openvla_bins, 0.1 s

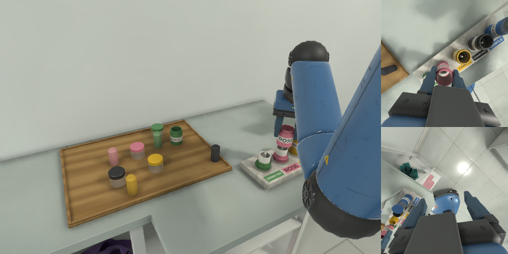R 662 -113 736, -1 86 51, 97 13 -21, 94. L 266 14 688, 6 72 69, 96 16 -24, 40. Base. Camera 475, 1 -86 -51

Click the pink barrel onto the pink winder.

128 128 128 128 128 128 255 127 130 129 129 129 127 82 128 128 128
